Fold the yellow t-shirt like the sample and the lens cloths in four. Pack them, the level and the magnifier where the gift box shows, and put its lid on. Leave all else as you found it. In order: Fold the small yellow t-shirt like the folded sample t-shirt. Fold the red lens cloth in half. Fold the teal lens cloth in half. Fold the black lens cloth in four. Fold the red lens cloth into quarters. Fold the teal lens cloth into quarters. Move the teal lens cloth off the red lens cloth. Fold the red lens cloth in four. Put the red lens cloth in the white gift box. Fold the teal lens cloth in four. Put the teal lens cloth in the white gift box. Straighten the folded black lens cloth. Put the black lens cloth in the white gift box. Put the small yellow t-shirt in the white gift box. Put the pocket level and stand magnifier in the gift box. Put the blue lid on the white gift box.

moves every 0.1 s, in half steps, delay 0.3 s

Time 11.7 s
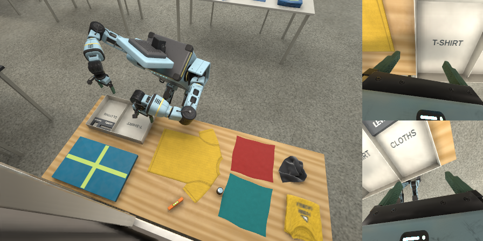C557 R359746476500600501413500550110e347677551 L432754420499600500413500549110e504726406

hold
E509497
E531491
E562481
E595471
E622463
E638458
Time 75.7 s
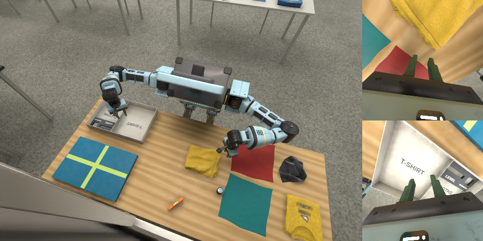C557 R397747418500600500411500455040e383719489 L566767360500600500477500597028e642722374

L477498461500522500500
L477498461500522500505
L477500461500520500500
L477500461500520500500
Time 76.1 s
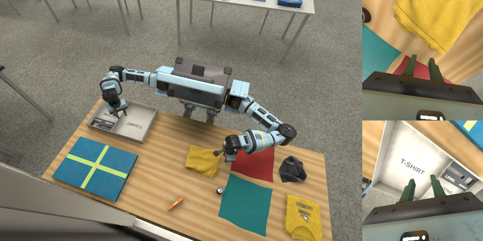C557 R397747418500600500411500455040e383719489 L561765350500600500495500600032e635722368

L477498461498520501500e471492482
L478498463498520501503
L482498470500516500500
L487500481500512500500
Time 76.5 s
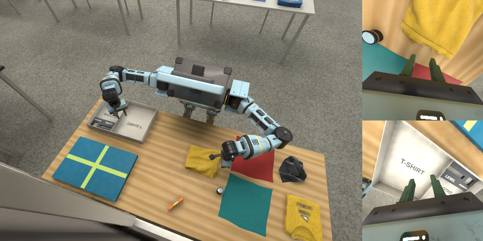C557 R397747418500600500411500455040e383719489 L557765343501600501510499600037e630722365

L492500490
hold
L500500500
hold
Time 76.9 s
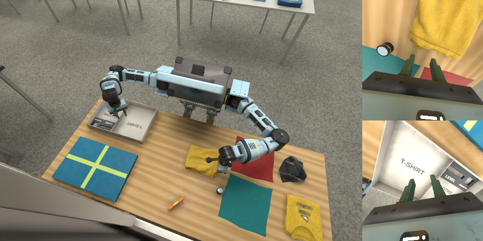C557 R397747418500600500411500455040e383718490 L553764336501600500522500598040e625721362

hold
B500501500
B499504500
B499508500
B499511500
B498513500
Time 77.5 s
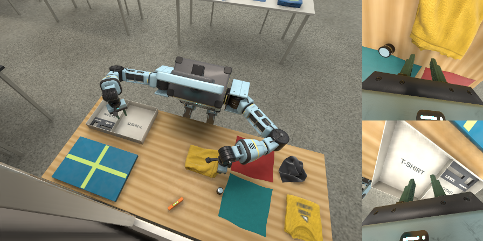C557 R397747418500600500411500455040e383718490 L553764336500600500523500597040e625721362

B498515500
B497518500
B497521500
B497524500
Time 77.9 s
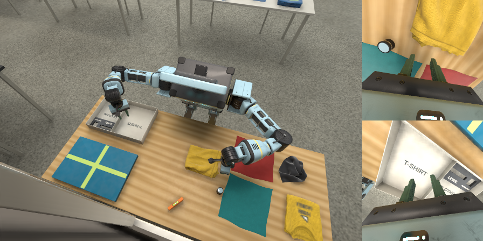C557 R401747417500600500411500455040e387718489 L557764335500600500522500597040e629721361

B497526500
B497528501
B496530501
B496532500
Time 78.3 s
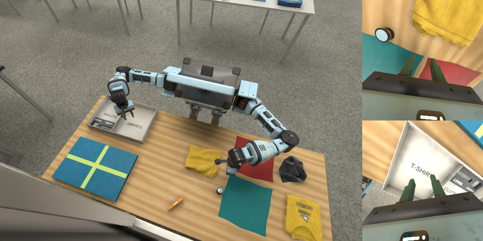C557 R410747415500600500411500455040e396718487 L566764333500600500522500597040e638721359

B496533500
B495535500
B495536500
B495537500
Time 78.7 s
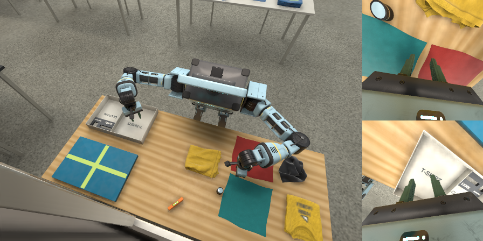C557 R425747412500600500411500455040e413718483 L581764330500600500522500597040e655721356

B495538500
B495539500
B495539500
B495539501
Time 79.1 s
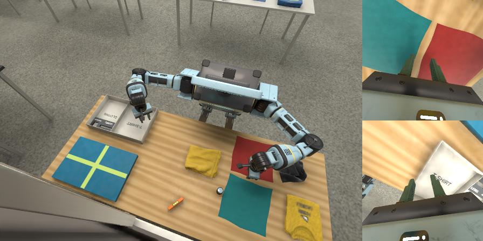C557 R439747410500600500411500455040e425718481 L595764328500600500522500597040e667721354

B495539501
B495539500
B495538500
B495537500
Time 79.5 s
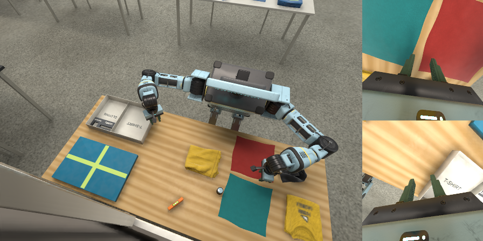C557 R458747406500600500411500455040e446718477 L614764324500600500522500598040e688721350

B496537500
B496536500
B496534500
B496532500
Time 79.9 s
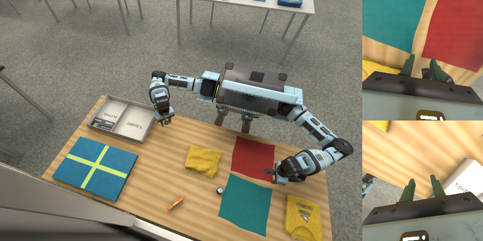C557 R473747403500600500411500455040e458718474 L629764321500600500522500598040e701721347

B496530500
B496528501
B496527501
B497525500
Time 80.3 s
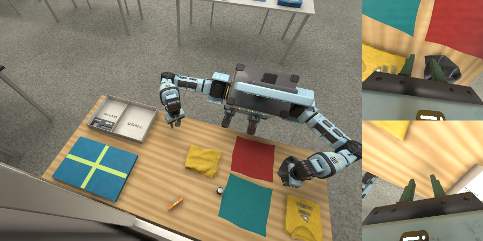C557 R489747399500600500411500455040e477718471 L646764318500600500522500598040e719721344

B497522500
B497519500
B498516500
B499514500
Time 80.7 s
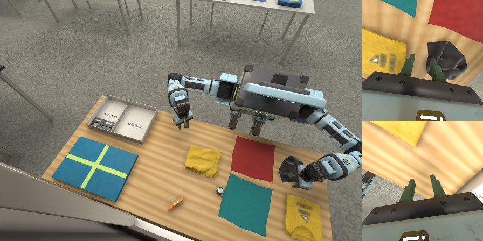C557 R500747397500600500411500455040e485718469 L656764316500600500522500598040e728721342

B499511500
B499508500
B499505500
hold
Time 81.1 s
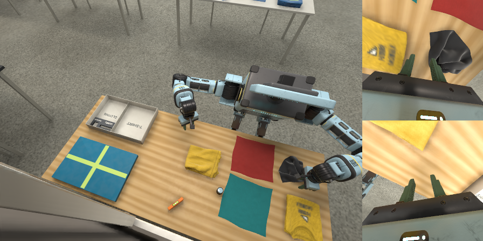C557 R508747396500600500411500455040e494718467 L664764314500600500522500598040e736721340

hold
hold
R519506494500494500500 L493500511
R542512487500486500500 L486500523500502500500
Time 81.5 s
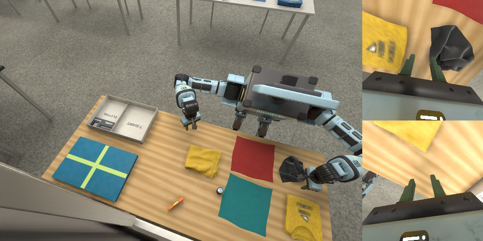C557 R510747396500600500411500455040e495718467 L666764314500600500522500598040e738721340

R567518479500480500500 L476500537500504500500
R584524473500474500500 L470500545
R590526471500472500500 L467500548500504500500
R591528471500472500500 L468500550
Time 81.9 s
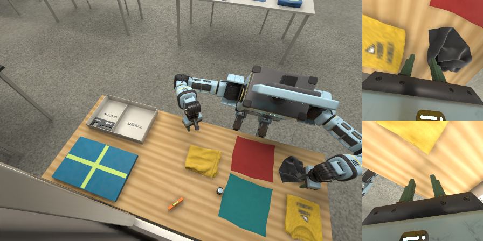C557 R515749393500600500414500448040e494717463 L664764318500600500523500597040e736721340

R591528469500470500500e502480428 L468500550501504502500
R591526469499470498500e509476422 L467500548501504502500
R591526471499472498500e515476415 L468498550
R591526471500472500500 L466498551502504499500
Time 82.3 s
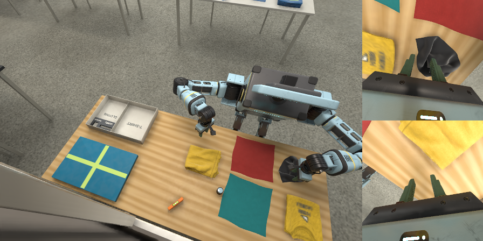C557 R533754388500600500425500433040e494714453 L657765327501600499525500597040e733721338

R591526471499470498500 L466500551
R591528469499470498500 L467504548501504502500
R591526469500472500500 L472516543e472500490
R591528471500472500500e549494403 L476530537
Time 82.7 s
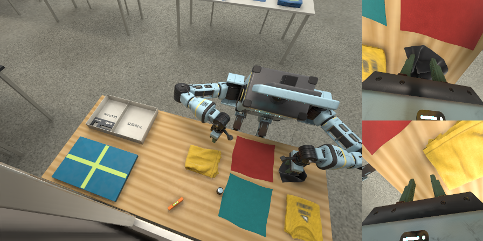C557 R555761380499600500444500417040e498709429 L649764340500600500528500596040e724721334

R582542474499478498500e545504418 L479540534
R570554477497484499500e543516430 L480544529
R551552482497490499500 L485536524
R536538487500494500500 L488526516
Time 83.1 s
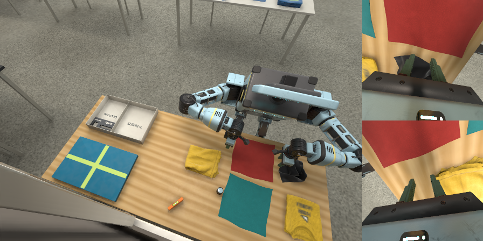C557 R575767374499600500464500407040e508709408 L643769349500600500529500596040e718723332

R519522494 L493514511
hold
hold
hold
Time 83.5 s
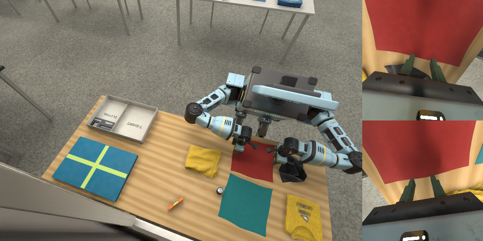C557 R585777371500600500470500405040e514712399 L640776353500600500529500596040e715726332

R499508498 L501508497500502500500
R497516499 L501516496
R497526499 L501524496499502498500
R497530499499502498500 L500528494
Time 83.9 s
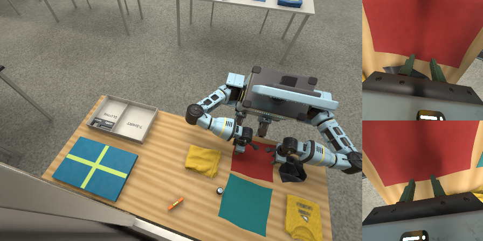C557 R586777370500600500470500405040e514713398 L640776354500600500529500596040e714726332

R497526499 L498526494500502500500
R497518499 L499520496
R500510500
L502506499
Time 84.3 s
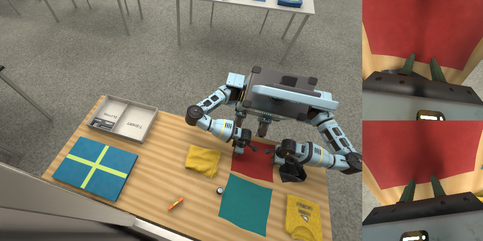C557 R585782370500600500469500405040e514716398 L640781353501600500531500595040e714729332

hold
R500504500500500500500
hold
hold
R500504500500500500490 L500504500502500499490
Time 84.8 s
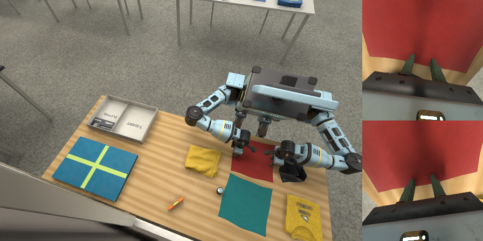C557 R585784370501600499469500405039e514717398 L640783352500600500531500595040e715730332

R500504500500500500490 L500504500502500499490
R500504500500500500490
R500504500500500500503 L502504499500500500503
L502504499500500500495
hold
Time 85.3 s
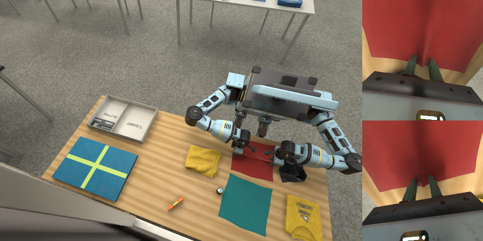C557 R585784370501600499469500405030e514717398 L640783352500600500531500595030e715730332

R500504500500500500490 L500504500
R498504501500500500490
hold
R500504500502500499503
